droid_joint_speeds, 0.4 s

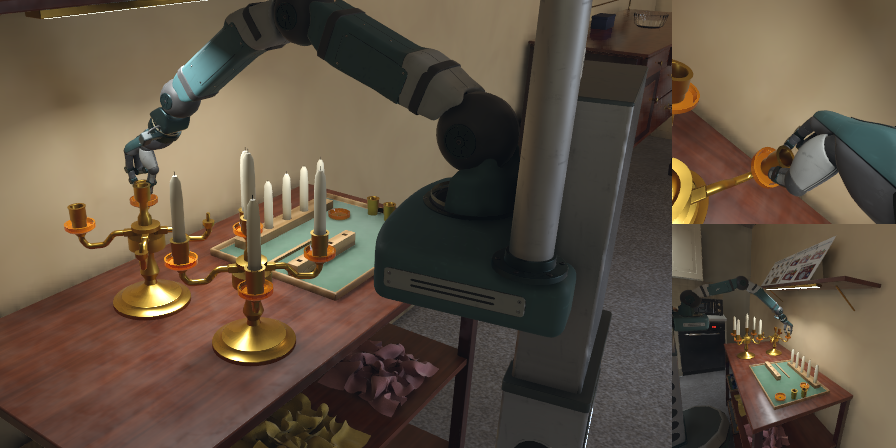R joints 12 60 67 15 0, 781 -135 965, 2 0 -100, 98 -20 2, 10, tips 15 32 123, 15 70 125, 6 44 64. Torso joints 735. Base. Camera -178 981 1503, 38 -83 -40, -90 -43 2

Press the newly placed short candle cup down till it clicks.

[0.00, 0.01, 0.00, -0.01, 0.00, 1.00, 0.000, 0.000, 0.000, 0.000, 0.000, 0.000, 0.000, 0.003, -0.001, 0.000, 0.000, 0.000, 0.000]
